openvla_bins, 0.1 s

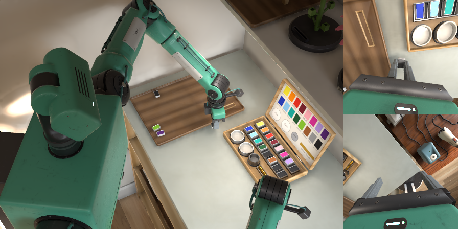R 265 329 1369, 3 64 77, -12 77 -63, 110. L 170 35 1849, 4 64 76, 14 75 -64, 18. Camera 1509, -4 -64 -77

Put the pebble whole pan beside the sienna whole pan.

128 128 128 128 128 128 255 145 138 118 128 124 123 0
